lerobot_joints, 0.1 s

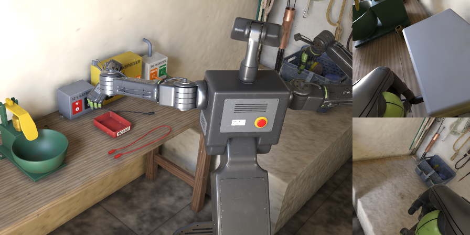R joints 108 96 -72 133 87 -89 58, 338 -362 322, 6 16 -98, 95 -31 0, 15, tips 15 26 124, 15 69 125, 6 43 74, -10 40 66, -21 39 60. L joints 75 59 -90 67 63 -93 153, 478 555 47, 27 7 -96, 72 -67 15, 0, tips 4 -50 119, 16 -53 126, 6 -45 63, -10 -43 56, -22 -42 51. Torso joints 392. Base. Camera -1331 510 1181, 82 -16 -55, -14 -99 8
{"right_j1.pos": 107.5, "right_j2.pos": 95.6, "right_j3.pos": -71.7, "right_j4.pos": 132.9, "right_j5.pos": 87.4, "right_j6.pos": -89.2, "right_j7.pos": 58.0, "right_grip.pos": 15, "right_thumb_x.pos": 15.0, "right_thumb_y.pos": 26.1, "right_thumb_z.pos": 124.4, "right_index_x.pos": 15.2, "right_index_y.pos": 68.6, "right_index_z.pos": 125.2, "right_middle_x.pos": 5.8, "right_middle_y.pos": 42.9, "right_middle_z.pos": 73.7, "right_ring_x.pos": -9.9, "right_ring_y.pos": 40.0, "right_ring_z.pos": 66.0, "right_little_x.pos": -21.5, "right_little_y.pos": 38.8, "right_little_z.pos": 59.7, "left_j1.pos": 74.8, "left_j2.pos": 59.0, "left_j3.pos": -90.2, "left_j4.pos": 66.6, "left_j5.pos": 62.9, "left_j6.pos": -92.9, "left_j7.pos": 153.1, "left_grip.pos": 0, "left_thumb_x.pos": 3.6, "left_thumb_y.pos": -50.3, "left_thumb_z.pos": 118.7, "left_index_x.pos": 16.3, "left_index_y.pos": -53.1, "left_index_z.pos": 126.0, "left_middle_x.pos": 6.5, "left_middle_y.pos": -45.2, "left_middle_z.pos": 62.6, "left_ring_x.pos": -10.1, "left_ring_y.pos": -42.6, "left_ring_z.pos": 56.0, "left_little_x.pos": -21.9, "left_little_y.pos": -41.9, "left_little_z.pos": 50.6, "t1.pos": 392.1, "forward.pos": 0.0, "left.pos": 0.0, "turn_left.pos": 0.0}

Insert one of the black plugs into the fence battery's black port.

{"right_j1.pos": 107.5, "right_j2.pos": 95.5, "right_j3.pos": -71.8, "right_j4.pos": 132.9, "right_j5.pos": 87.3, "right_j6.pos": -89.1, "right_j7.pos": 58.0, "right_grip.pos": 15, "right_thumb_x.pos": 14.9, "right_thumb_y.pos": 25.7, "right_thumb_z.pos": 124.4, "right_index_x.pos": 14.8, "right_index_y.pos": 68.2, "right_index_z.pos": 125.2, "right_middle_x.pos": 5.7, "right_middle_y.pos": 43.1, "right_middle_z.pos": 74.1, "right_ring_x.pos": -9.9, "right_ring_y.pos": 40.1, "right_ring_z.pos": 66.3, "right_little_x.pos": -20.9, "right_little_y.pos": 38.6, "right_little_z.pos": 59.4, "left_j1.pos": 75.2, "left_j2.pos": 59.3, "left_j3.pos": -89.7, "left_j4.pos": 67.4, "left_j5.pos": 62.4, "left_j6.pos": -92.7, "left_j7.pos": 153.2, "left_grip.pos": 0, "left_thumb_x.pos": 14.6, "left_thumb_y.pos": -45.8, "left_thumb_z.pos": 119.7, "left_index_x.pos": 18.3, "left_index_y.pos": -45.5, "left_index_z.pos": 120.4, "left_middle_x.pos": 6.5, "left_middle_y.pos": -44.7, "left_middle_z.pos": 67.1, "left_ring_x.pos": -10.1, "left_ring_y.pos": -41.0, "left_ring_z.pos": 60.0, "left_little_x.pos": -21.5, "left_little_y.pos": -40.4, "left_little_z.pos": 53.7, "t1.pos": 392.2, "forward.pos": 0.3, "left.pos": 0.1, "turn_left.pos": -0.1}
